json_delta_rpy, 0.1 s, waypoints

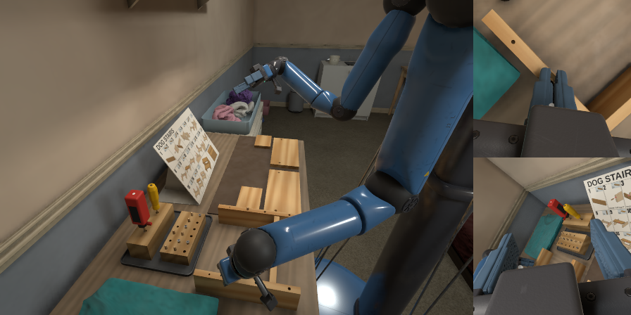R 553 -181 436, 49 85 -21, 65 -51 -57, 86. L 389 359 105, 31 -29 -90, -69 -72 0, 6. Base. Camera 254 707 681, 29 -80 -52, -94 -34 0

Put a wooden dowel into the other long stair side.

{"right": {"position": {"x": -1.0, "y": -0.4, "z": 1.0}, "rotation": {"roll": 0.1, "pitch": 0.2, "yaw": -0.1}}, "left": {"position": {"x": -0.1, "y": -0.8, "z": 0.8}, "rotation": {"roll": -0.3, "pitch": 0.2, "yaw": 0.1}, "grip": 0.21}, "base": {"forward": -0.1, "left": 0.4, "turn_left": 0.0}}
